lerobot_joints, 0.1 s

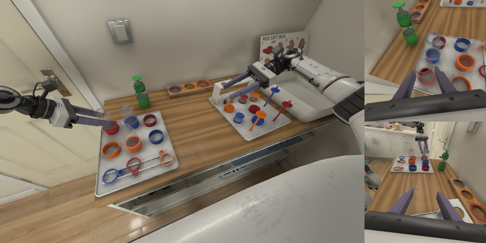R joints 66 64 -60 50 -43 94 -93, 519 -397 1011, 17 85 -50, 98 -20 0, 72. L joints 80 49 -84 80 -70 56 -44, 598 171 947, 25 -59 -77, -92 -40 0, 57. Torso joints 375. Base. Head -20 49. Camera 144 -27 1342, 62 -23 -75, -34 -94 0
{"right_j1.pos": 66.1, "right_j2.pos": 64.0, "right_j3.pos": -60.3, "right_j4.pos": 50.0, "right_j5.pos": -42.9, "right_j6.pos": 94.1, "right_j7.pos": -92.7, "right_grip.pos": 56, "left_j1.pos": 79.7, "left_j2.pos": 48.9, "left_j3.pos": -83.9, "left_j4.pos": 80.4, "left_j5.pos": -69.7, "left_j6.pos": 56.0, "left_j7.pos": -44.3, "left_grip.pos": 45, "t1.pos": 375.2, "forward.pos": 0.0, "left.pos": 0.0, "turn_left.pos": 0.0, "pan.pos": -20.1, "tilt.pos": 48.7}

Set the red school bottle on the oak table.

{"right_j1.pos": 66.0, "right_j2.pos": 63.9, "right_j3.pos": -60.3, "right_j4.pos": 49.9, "right_j5.pos": -42.9, "right_j6.pos": 94.1, "right_j7.pos": -92.8, "right_grip.pos": 56, "left_j1.pos": 73.6, "left_j2.pos": 48.1, "left_j3.pos": -74.3, "left_j4.pos": 80.4, "left_j5.pos": -75.4, "left_j6.pos": 59.9, "left_j7.pos": -42.9, "left_grip.pos": 41, "t1.pos": 375.2, "forward.pos": 0.0, "left.pos": 0.1, "turn_left.pos": 0.0, "pan.pos": -20.1, "tilt.pos": 48.7}
